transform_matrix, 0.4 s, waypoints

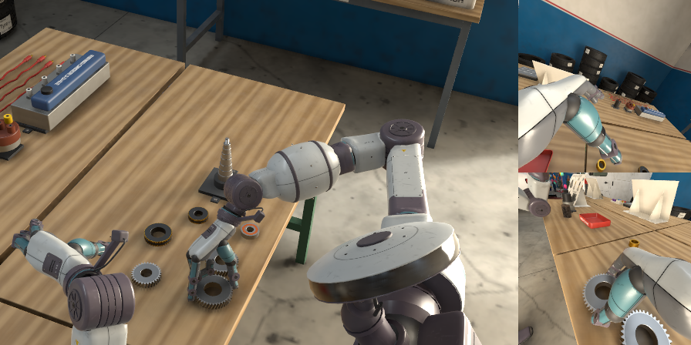R 531 -273 26, -27 34 -90, 78 62 0, 61, tips 20 3 154, 21 116 156, 8 53 84. L 728 10 394, 20 -82 -53, -98 -13 -15, 119, tips 21 13 152, 30 -130 154, 6 -130 154. Camera 216 795 1293, 16 -76 -62, -96 -26 7
right matrix: -0.561 0.783 -0.270 0.531 0.706 0.622 0.339 -0.273 0.433 0.000 -0.901 0.026; gripper: 0.061; thumb: 0.020 0.003 0.154; index: 0.021 0.116 0.156; middle: 0.008 0.053 0.084
left matrix: -0.053 -0.979 0.195 0.728 -0.550 -0.134 -0.824 0.010 0.834 -0.151 -0.531 0.394; gripper: 0.119; thumb: 0.021 0.013 0.152; index: 0.030 -0.130 0.154; middle: 0.006 -0.130 0.154

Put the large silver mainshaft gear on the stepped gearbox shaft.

right matrix: -0.408 0.893 -0.191 0.534 0.802 0.450 0.392 -0.327 0.436 0.007 -0.900 0.088; gripper: 0.046; thumb: 0.024 0.042 0.151; index: 0.023 0.083 0.158; middle: 0.008 0.054 0.081
left matrix: -0.055 -0.979 0.195 0.727 -0.549 -0.134 -0.825 0.011 0.834 -0.152 -0.531 0.395
